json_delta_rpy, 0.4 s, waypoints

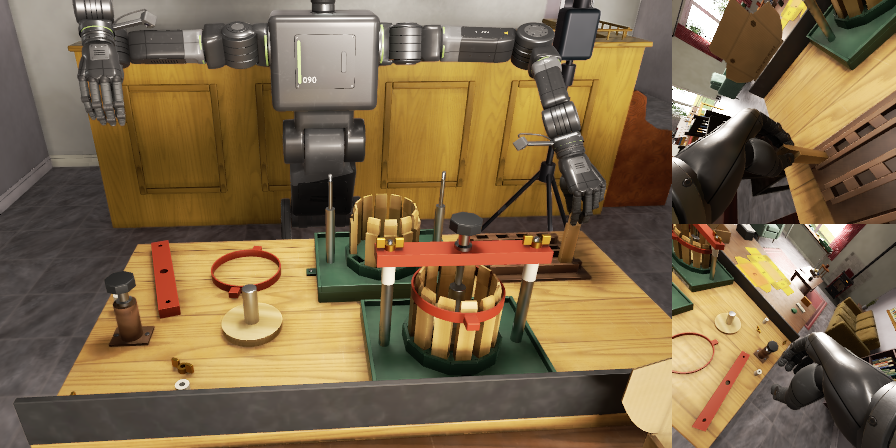R 411 -435 377, 0 0 -100, 97 25 0, 30, tips 15 24 124, 21 69 125, 4 69 125, -12 70 122, -28 72 109. L 463 543 141, 0 21 -98, -100 0 0, 4, tips 15 -37 124, 24 -55 126, 7 -55 126, -9 -40 62, -21 -40 56. Base. Camera 1473 -76 674, -88 7 -46, 7 100 0

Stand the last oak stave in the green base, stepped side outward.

{"right": {"position": {"x": -0.4, "y": 0.2, "z": 0.2}, "thumb": {"thumb_x": 0.1, "thumb_y": 0.0, "thumb_z": 0.0}, "index": {"index_x": 0.0, "index_y": -0.7, "index_z": 0.2}, "little": {"little_x": 0.1, "little_y": 0.2, "little_z": 0.0}}, "left": {"position": {"x": -0.5, "y": -57.6, "z": 67.1}, "rotation": {"roll": -0.1, "pitch": -0.1, "yaw": 13.9}, "grip": 0.00, "thumb": {"thumb_x": 1.8, "thumb_y": -15.4, "thumb_z": -5.3}, "index": {"index_x": -1.4, "index_y": 7.2, "index_z": -2.6}, "middle": {"middle_x": -0.6, "middle_y": 7.8, "middle_z": -4.2}, "ring": {"ring_x": 0.0, "ring_y": 0.0, "ring_z": -3.5}, "little": {"little_x": 0.0, "little_y": -0.2, "little_z": -2.4}}}
